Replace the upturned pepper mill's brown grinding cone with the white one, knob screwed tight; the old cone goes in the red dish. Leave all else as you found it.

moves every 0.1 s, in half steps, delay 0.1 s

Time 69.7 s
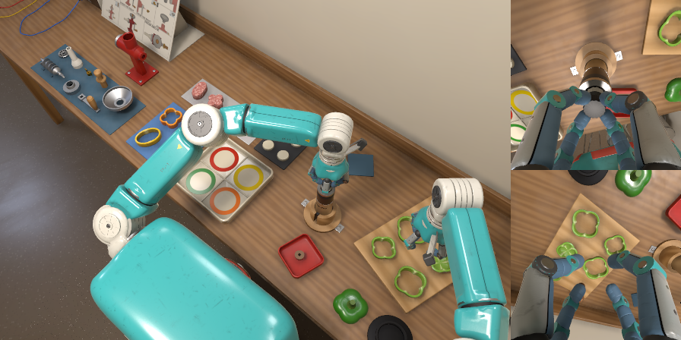C559 R579725342500600500463500593040t500473624i527500623m500526624r473500624e573677270 L530737387500600499594500465020t500515623i517500622m500482622r484500623e460690399

L500498500500606500500m502520489
L498498500500606500500m502520489
L498498498500604498500m502520489
L498498498500604498500i482499491m502520489r518499490
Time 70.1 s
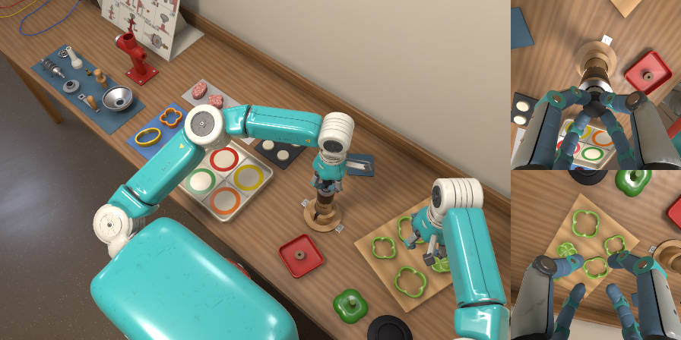C559 R579725342500600500463500593040t500473624i527500623m500526624r473500624e573677270 L530737387500600500540500408020t500515623i517500622m500482622r484500623e461694400

L500498500500604500500m502520489r518499490
L500498498500604500500i482499491m502520489r518499490
L500498498500604498500m502520489r518499490
L498498500500606498500m502520489r518499490
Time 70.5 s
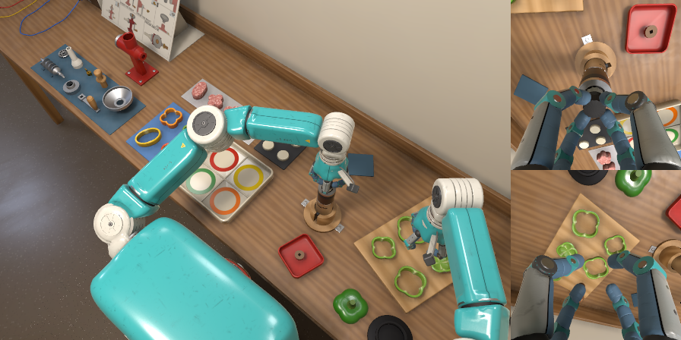C559 R579725342500600500463500593040t500473624i527500623m500526624r473500624e573677270 L531737387500600499463499407020t500515623i517500622m500482622r484500623e461697402

L498498500502606500500t500489495i484499492m502518491r516499492
L498500498502604500500t500495498i492500497m501509497r508500497
L500498498500602500500t500501500i501500500m500499500r499500500
L498498500500574500500t500502500i502500500m500498500r498500500
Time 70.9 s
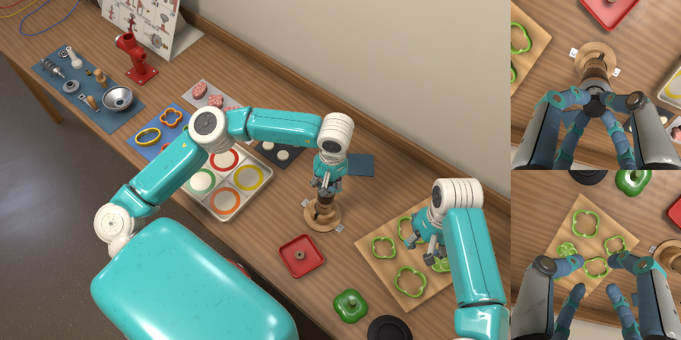C559 R579725342500600500463500593040t500473624i527500623m500526624r473500624e573677270 L530737387500600500408500461021t500515623i517500622m500482623r484500623e462699403

L498500500500532500500t500503500i503500500m500497500r497500500
Lt500503500i503500500m500496500r497500500
L500498498t500506500i506500500m500495500r494500500
Li506500500m500497500
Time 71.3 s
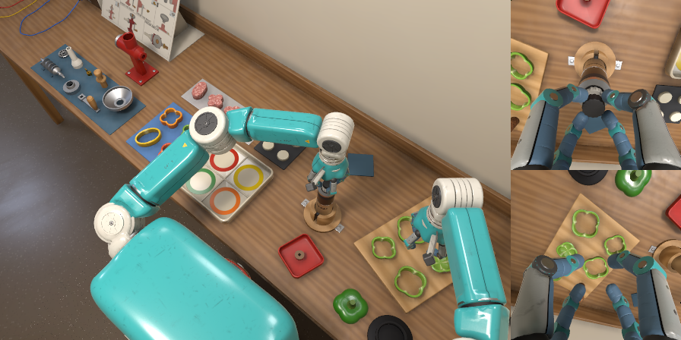C559 R579725342500600500463500593040t500473624i527500623m500526624r473500624e573677271 L530738387500600500401500484028t500519623i521500623m500478623r481500623e462700403

L500496498500482500500t500504500i505500500
L498496498500442500500i500500501e496488498
L498496498500408500500
L498496498500394500500i498500500
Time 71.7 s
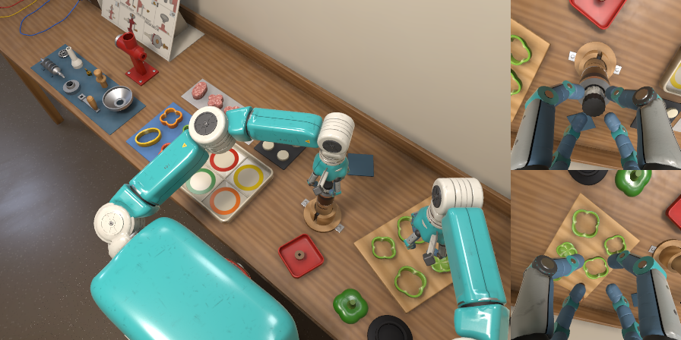C559 R579725342500600500463500593040t500473624i527500623m500526624r473500624e573677271 L530738387500600500410500455035t500524623i526500623m500476623r476500623e462699402

L500498498500392500500
L500498498500392500500
L498496498500392500500
L498496498500392502500
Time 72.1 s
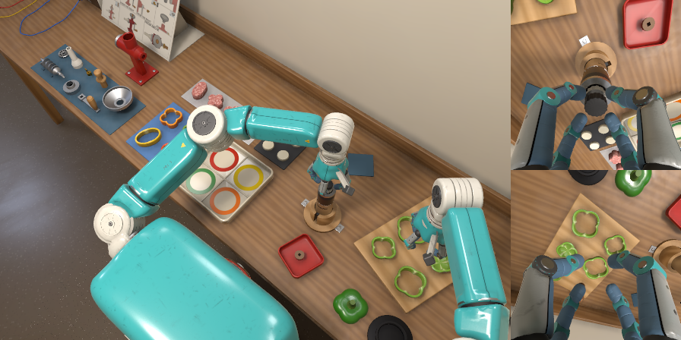C559 R579725342500600500463500593040t500473624i527500623m500526624r473500624e573677271 L531738387500600500471500404035t500524623i524500623m500476623r476500623e461697402

L498496498500392502500
L500498498500392500500
L500496498500392500500e495482492
L498496498502392500500
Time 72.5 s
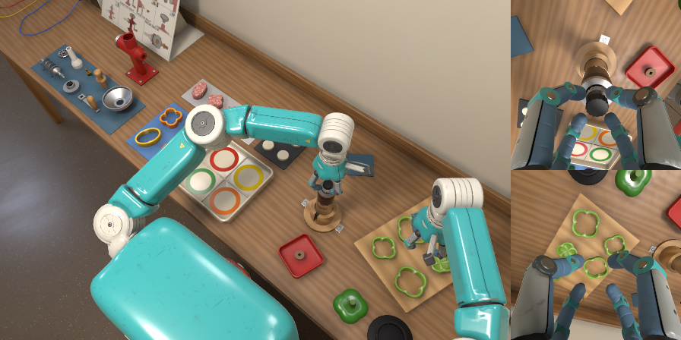C559 R579725342500600500463500593040t500473624i527500623m500526624r473500624e573677271 L531738387500600499550500413035t500524623i524500623m500476623r476500623e461695401

L498496498502392500500
L500496498500392500500
L498498498500394500500
L498498498500394500500
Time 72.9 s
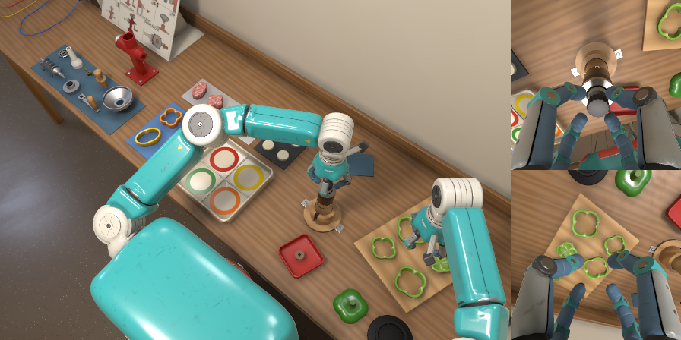C559 R579725342500600500463500593040t500473624i527500623m500526624r473500624e573677271 L531737387500600500597500477035t500524623i524500623m500476623r476500623e460691399

L500496498500392500500
L500496498500392500500
L500498496500392500500e497480486
L498498498500392500500
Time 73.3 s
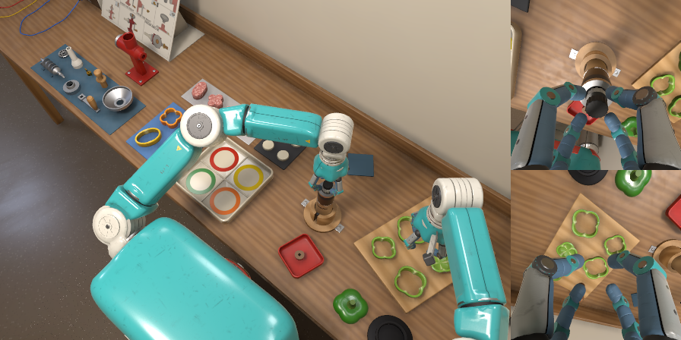C559 R579725342500600500463500593040t500473624i527500623m500526624r473500624e573677271 L531737387500600500583500555035t500524623i524500623m500476623r476500623e459688397

L498496498500392500500
L498496498500392502500
L500498498500392502500
L500498498500392500500
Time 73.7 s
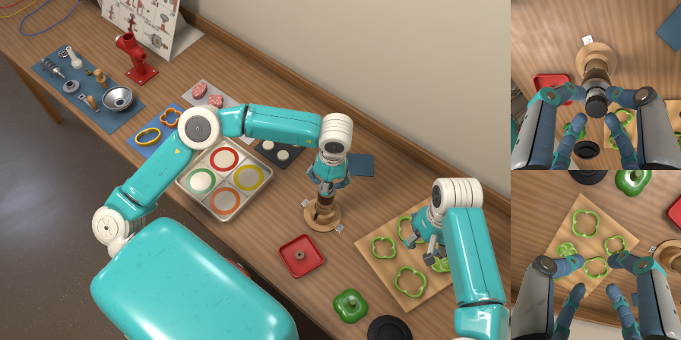C559 R579725342500600500463500593040t500473624i527500623m500526624r473500624e573677271 L530737387499600500517500599035t500524623i524500623m500476623r476500623e459684394

L498496498500392500500
L498496498500392500500
L500496498500392500500t500495500i496500500m500504500r505500500e500482476
L500498498500394500500
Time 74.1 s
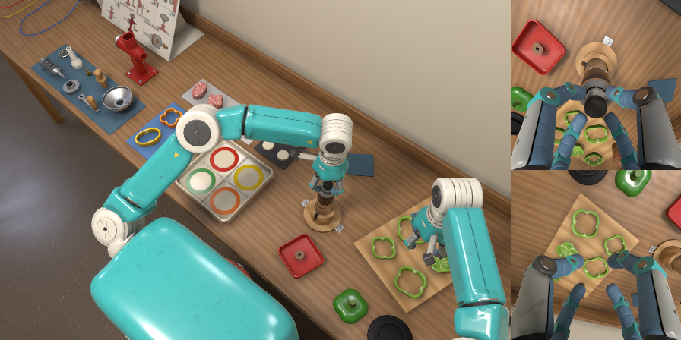C559 R579725342500600500463500593040t500473624i527500623m500526624r473500624e573677271 L530737387500600499439500579035t500524623i524500623m500476623r476500623e459681391

L498496498500410500500t500495500i496500500m500505500r505500500
L498496498500450500500t500495500i495500500m500505500r505500500
Lt500495500m500505500r505500500
Lt500495500i495500500m500505500r503500500
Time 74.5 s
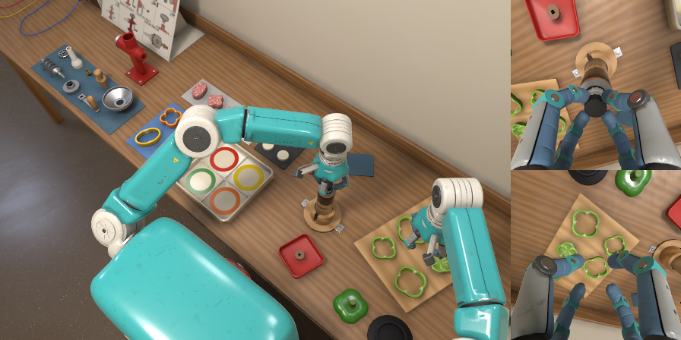C559 R579725342500600500463500593040t500473624i527500623m500526624r473500624e573677271 L531737387500600500408500538023t500517623i519500623m500481623r482500623e458678387

Lt500500499i497500500m500500499r500500499
L498498498500518500500t500494497i493500497m500508496r509500496
L498500500500560500500t500489494i486500493m500516492r516500492
L498498500500594500500t500488494i486500492r517500492
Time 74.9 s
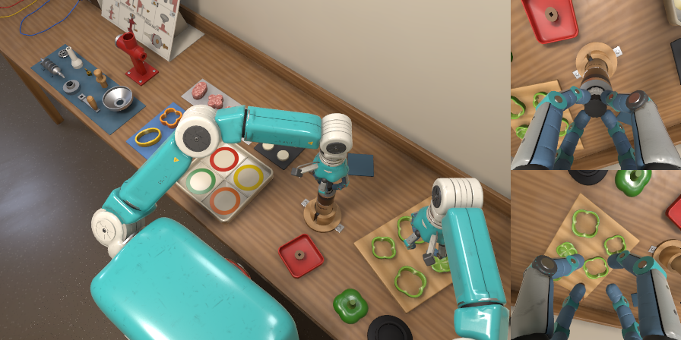C559 R579725342500600500463500593040t500473624i527500623m500526624r473500624e573677271 L530737387500600499413500549021t500516623i517500623m500482623r483500623e458678387

L500498498500604500500t500490495i487500493m500514493r515500493
L500498498502608500500
L498496500500608500500
L498496498500608500500m500514494
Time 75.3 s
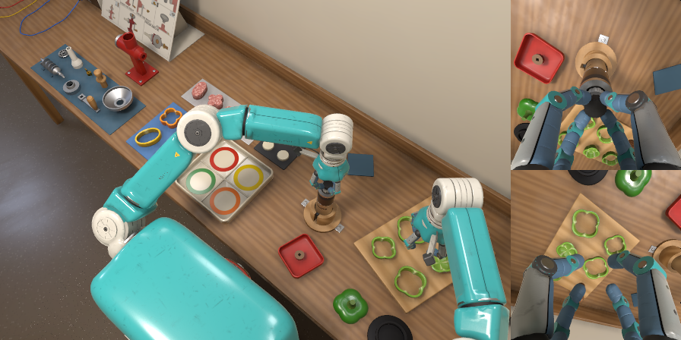C559 R579725342500600500463500593040t500473624i527500623m500526624r473500624e573677271 L531737387499600500473500596020t500516623i516500623m500483623r483500623e459681391

L498498500500608498500
L498498498500608498500
L498496498500608500500
L498498498500608500500
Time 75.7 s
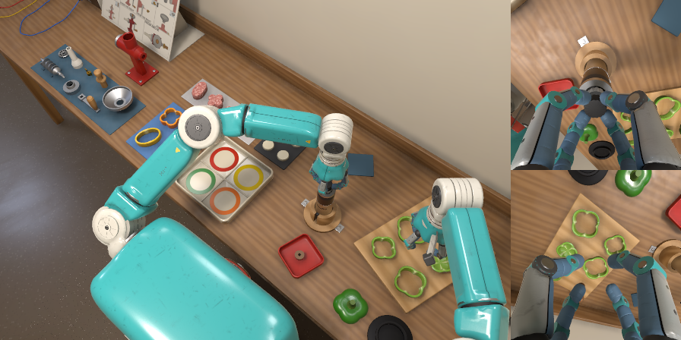C559 R579725342500600500463500593040t500473624i527500623m500526624r473500624e573677271 L531737387500600500552500585020t500516623i516500623m500482623r483500623e459685395

L498498498500608500500e503510508
L498498500500608500500
L500498498500608500500
L500498500500608498500
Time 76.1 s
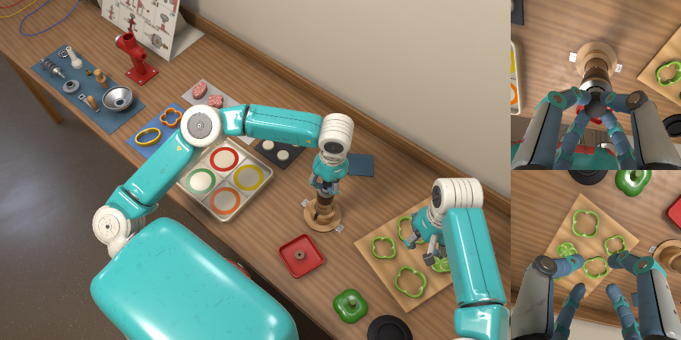C559 R579725342500600500463500593040t500473624i527500623m500526624r473500624e573677270 L530737387499600500598501521020t500516623i516500623m500483623r483500623e459688397

L498498500500608498500
L498498500500608500500m499514493
L498498498500608500500
L498498498500608500500
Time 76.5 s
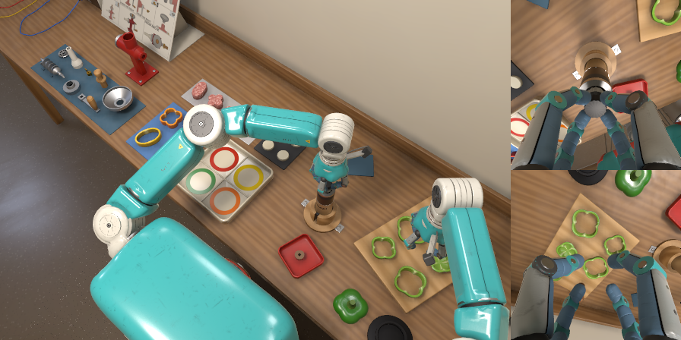C559 R579725342500600500463500593040t500473624i527500623m500526624r473500624e573677271 L531737387499600500582500443020t500516623i516500623m500483623r483500623e460692400

L498498500500608498500
L498498500500608498500
L498498500500606500500
L498498498500608500500
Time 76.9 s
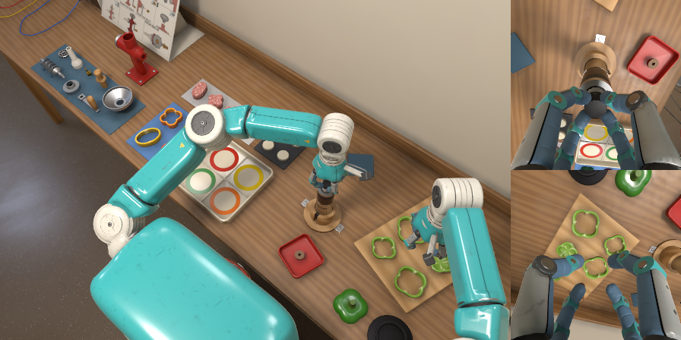C559 R579725342500600500463500593040t500473624i527500623m500526624r473500624e573677271 L530737387500600500514500401020t500516623i516500623m500483623r483500623e461695401

L500498498500608500500
L500498498500608500500
L498498498500608498500
L498498498500608498500t500494497i492500496m499509496r509500496
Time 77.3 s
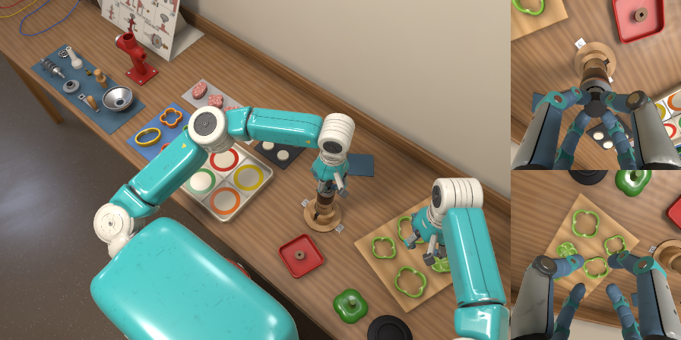C559 R579725342500600500463500593040t500473624i527500623m500526624r473500624e573677271 L531737387500600500438499422020t500516623i516500623m500483623r483500623e462698402

L498498500500608500500t500499500i499500500m500502500r502500500
L500498498500592500500t500501500i501500500m500499500r499500500
L500498498500550500500t500502500i502500500m500498500r497500500
Lt500503499i503500499m500497499r496500499
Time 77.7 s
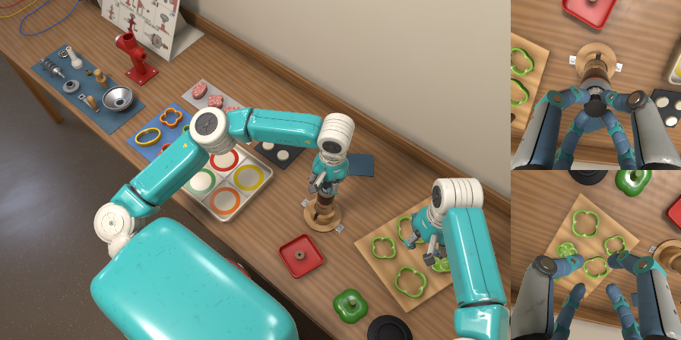C559 R579725342500600500463500593040t500473624i527500623m500526624r473500624e573677271 L531737387500600499402500481023t500517623i518500623m500481623r482500624e462700403

L498498500t500506500i505500500m500494500r494500500
Lt500506500i506500500m500495500
L498496498500494500500i504500500m500497500
L498496498500460500500m500499500e496490498
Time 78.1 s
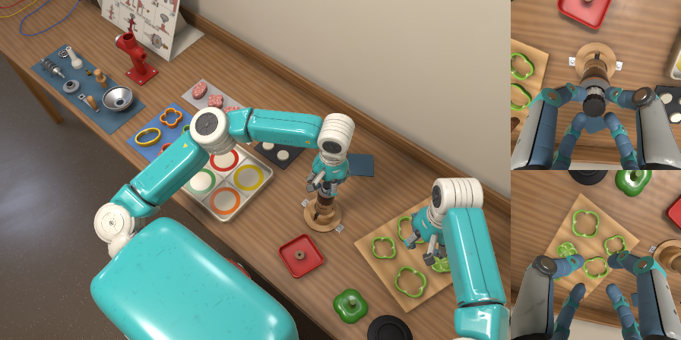C559 R579725342500600500463500593040t500473624i527500623m500526624r473500624e573677271 L531738387500600500402499483034t500523623i523500623m500476623r477500623e462700403

L500496500500418500500
L500496498500396500500
L498498498500394500500
L498498498500392500500
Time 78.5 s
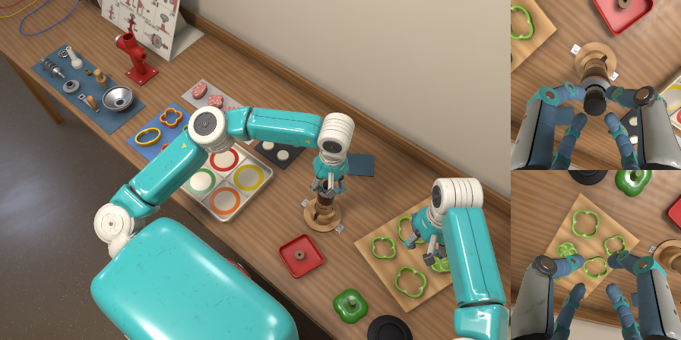C559 R579725342500600500463500593040t500473624i527500623m500526624r473500624e573678271 L531737387500600499429499429035t500524623i525500623m500476623r476500623e462698402

L498496498500392500500
L498496498500392502500
L500496498500392502500
L500498498500392500500
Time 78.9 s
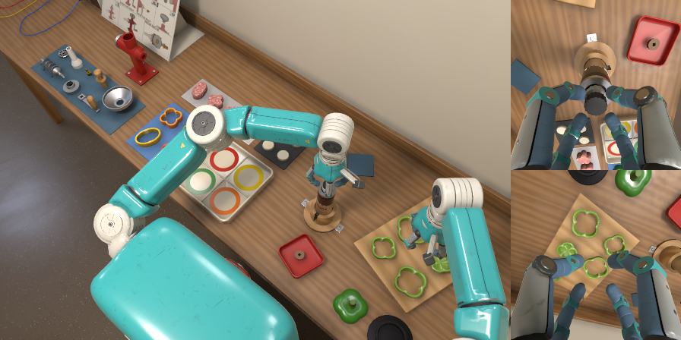C559 R579725342500600500463500593040t500473624i527500623m500526624r473500624e573677271 L530737387499600499503499400035t500524623i525500623m500476623r476500623e461696402

L498498498502392500500e494480494
L498496498500394500500
L498496498500392500500
L498498500500392500500
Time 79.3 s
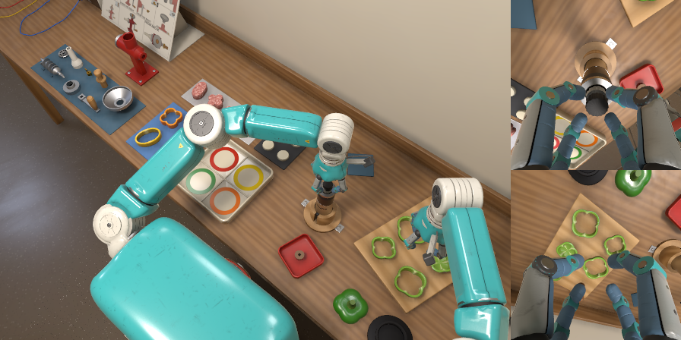C559 R579725342500600500463500593040t500473624i527500623m500526624r473500624e573677271 L530738387500600499575500434035t500524623i525500623m500476623r476500623e460693400

L500498500500392500500
L500498498500392502500
L500496496500392502500
L498496496500392500500
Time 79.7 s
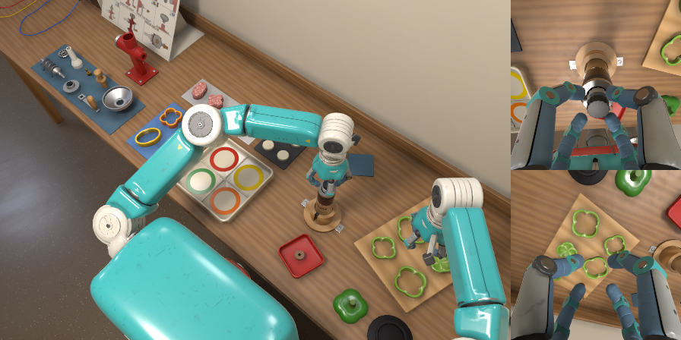C559 R579725342500600500463500593040t500473624i527500623m500526624r473500624e573677271 L531738387499600499599501510035t500524623i525500623m500476623r476500623e460690399

L498496498502394500500
L498498500502392500500e497480486
L500498498500392500500
L498496498500394500500
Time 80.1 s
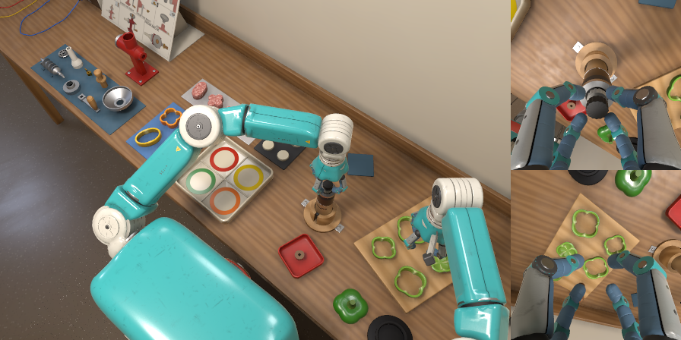C559 R579725342500600500463500593040t500473624i527500623m500526624r473500624e573677271 L530738387500600500561500579035t500524623i525500623m500476623r476500623e459686396

L498498498500394500500
L500498498500392500500
L498496498500392502500
L498496500500392500500
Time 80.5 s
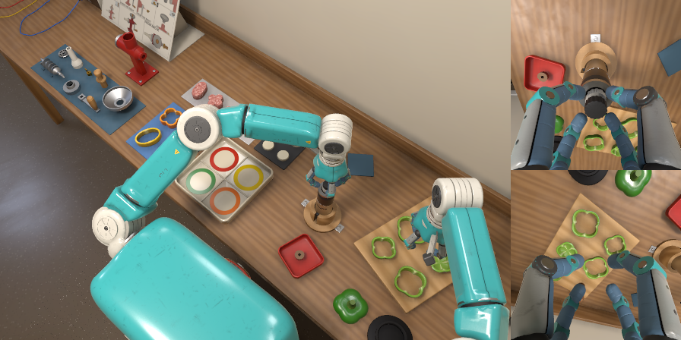C559 R579725342500600500463500593040t500473624i527500623m500526624r473500624e573677271 L530738387500600500484500599035t500524623i525500623m500476623r476500623e459683394

L498498500500392500500t500497500i498500500m500503500r504500500e498480478
L498498498500392500500t500495500i496500500m500504500r506500500
L500496498500396500500t500495500m500504500
L500498498500434500500t500495500i496500500m500505500r506500499
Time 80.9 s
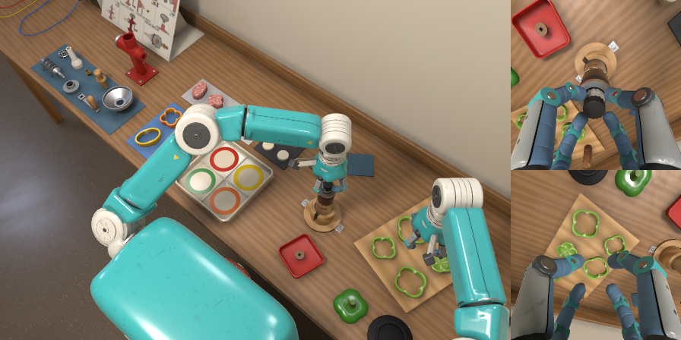C559 R579725342500600500463500593040t500473624i527500623m500526624r473500624e573677271 L530738387500600500417500556029t500521623i522500623m500479623r480500624e458679389

L498498498500476500500t500495500i496500500m500505500r506500499
Lt500495500i496500500m500505500r505500500
L498496500i496500500m500499500r499500500
L500496500500506500500t500497499i497500499m500505498r504500498
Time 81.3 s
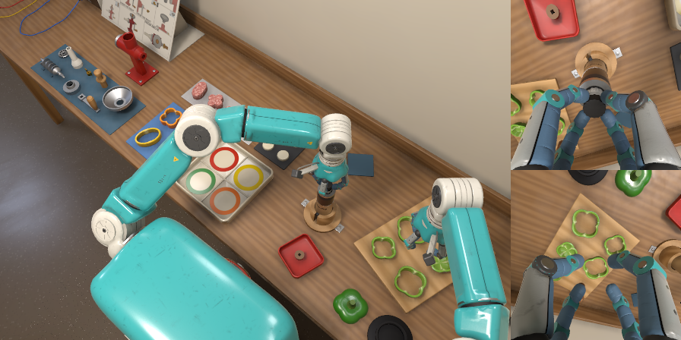C559 R579725342500600500463500593040t500473624i527500623m500526624r473500624e573677271 L530738387500600500408500538022t500516624i519500623m500481624r483500624e458678387

L500498498500542500500t500492496i490500495m500513494r512500494
L498498498500582500500t500490494i487500493m500517492r516500492
L498496500500602500500
L498496500500608500500t500491495r514500493
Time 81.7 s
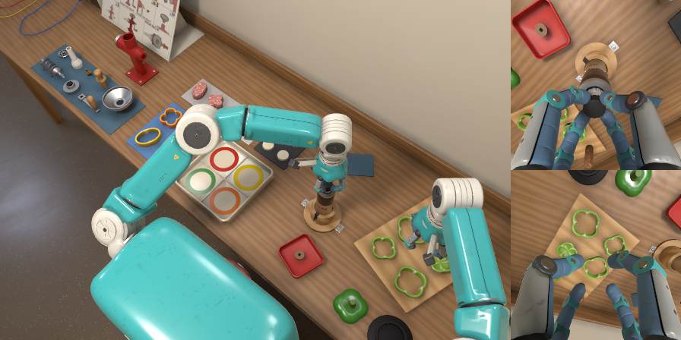C559 R579725342500600500463500593040t500473624i527500623m500526624r473500624e573677271 L530738387500600499431500572020t500515623i518500622m500482623r484500623e458679389

L498496498500608500500m500515493
L498496498500608498500
L498496498500608498500
L498496500500608500500
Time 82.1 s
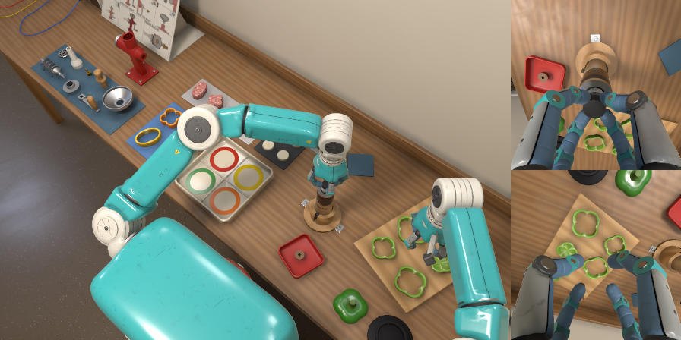C559 R579725342500600500463500593040t500473624i527500623m500526624r473500624e573677270 L530738387500600499506501600020t500515623i518500622m500482623r484500623e459683394

L498496498502608500500
L500496498500608498500
L498496498500608500500
L498496500500608500500
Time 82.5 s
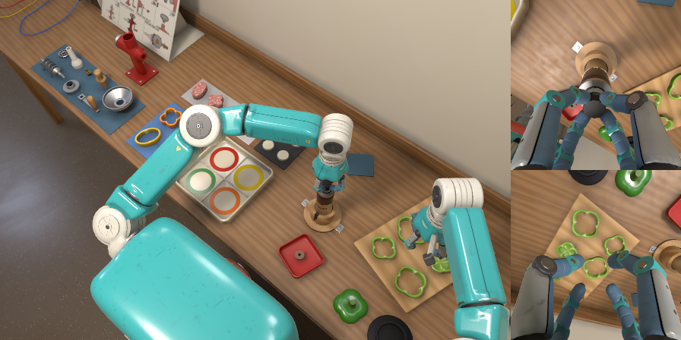C559 R579725342500600500463500593040t500473624i527500623m500526624r473500624e573677270 L530738387500600499577501564020t500515623i518500622m500482623r484500623e459687397

L498498498500608500500e501512508
L498498498500608498500
L498496498500608498500
L498496500500608500500
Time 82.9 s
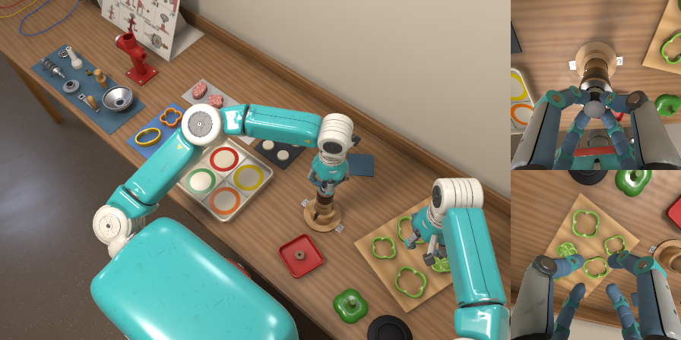C559 R579725342500600500463500593040t500473624i527500623m500526624r473500624e573677270 L530738387500600499599500488020t500515623i518500622m500482623r484500623e459690399

L500498500500608500500
L498498498500608500500
L498496498500608498500
L498498498500606498500
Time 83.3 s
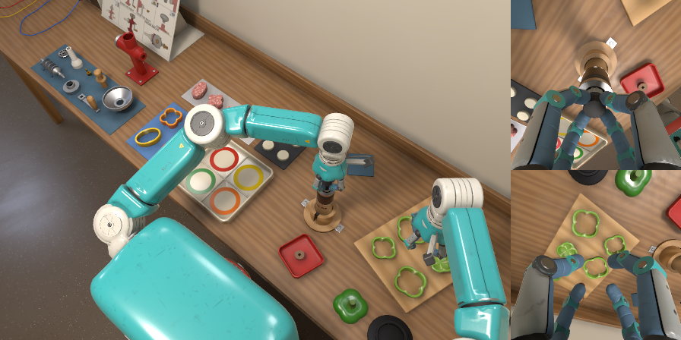C559 R579725342500600500463500593040t500473624i527500623m500526624r473500624e573677271 L530738387499600500559500419020t500515623i518500622m500482623r484500623e460694401

L498498498500608500500
L498498498500608500500
L500498500500608498500
L500496500500608498500
